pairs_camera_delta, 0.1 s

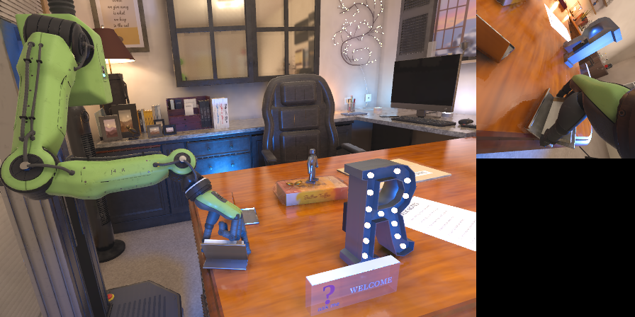R -27 210 614, 2 100 -2, 99 -2 -14, 61, tips 15 -6 124, 15 97 126, 7 44 66, -10 42 59. Camera 397, -6 -96 -28

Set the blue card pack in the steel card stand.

position x=+0 y=+4 z=+1 rotation rx=+0.5 ry=+0.0 rz=-0.1 grip=-15 thumb thumb_x=+0 thumb_y=+5 thumb_z=+1 index index_x=+0 index_y=-2 index_z=+0 middle middle_x=+0 middle_y=+0 middle_z=+1 ring ring_x=+0 ring_y=+0 ring_z=+0
